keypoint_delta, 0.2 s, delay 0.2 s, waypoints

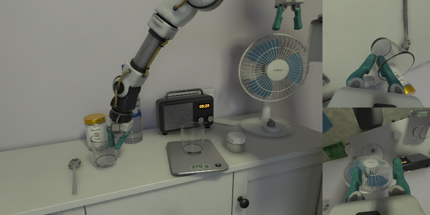R 411 -55 717, 0 100 0, -96 0 -28, 72. L -162 278 608, -30 95 7, -92 -31 23, 3. Camera 360, -1 26 96, 100 5 0

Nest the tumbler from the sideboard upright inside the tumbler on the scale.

R501500500499500500499500500 L520420500504501499496499501
